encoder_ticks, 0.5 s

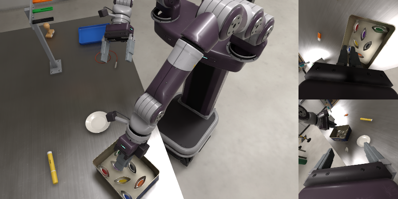R joints 16 -4 33 135 -56 -50 -145, 421 -143 223, 74 46 -50, 35 -89 -29, 94. L joints -7 55 -4 81 4 18 93, 671 108 126, 51 -8 -86, -86 -1 -51, 12. Torso joints 732. Camera 796 321 782, -45 -37 -81, -63 78 -1
2229,2003,2421,3588,1407,1474,395,94,1967,2669,2005,2964,2093,2251,3105,12,732

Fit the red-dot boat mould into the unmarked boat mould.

2230,2004,2421,3588,1405,1473,395,94,1943,2718,1998,2901,1980,2250,3172,12,732
